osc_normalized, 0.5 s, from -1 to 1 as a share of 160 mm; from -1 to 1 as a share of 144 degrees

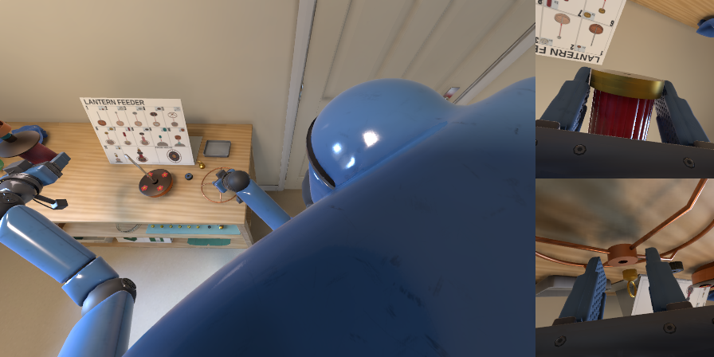R 506 -195 888, 68 3 -73, -5 100 0, 42. L 801 174 1127, 85 -36 -38, 38 92 0, 65. Base. Camera 78 -49 1584, 34 -37 -86, -73 -68 0

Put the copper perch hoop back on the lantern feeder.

[0.010, -0.002, -0.009, 0.002, -0.002, 0.000, 0.67, 0.000, 0.000, 0.000, 0.000, 0.000, 0.000, -0.15, 0.000, 0.000, 0.000]
